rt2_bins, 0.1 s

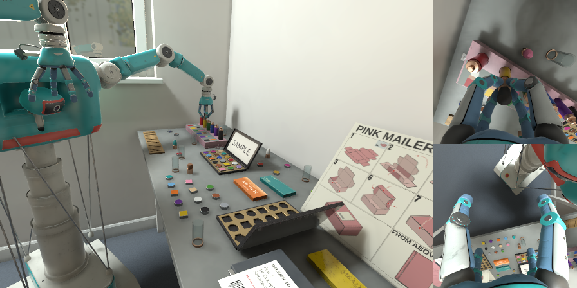R 288 22 307, 0 0 -100, 0 100 0, 126, tips 0 -73 123, 72 0 123, 0 72 123, -72 0 123. L 126 827 104, -2 2 -100, 67 75 0, 14, tips 0 12 121, 13 0 122, 0 -15 121, -15 0 121. Base. Camera 1032 -212 402, -58 74 -33, 78 63 4

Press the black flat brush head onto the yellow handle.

0 128 128 128 128 128 128 0 128 128 128 128 128 128 128 128 128 128 128 128 128 128 130 128 128 128 255 128 128 128 128 128 128 128 128 128 128 128 128 128 128 128
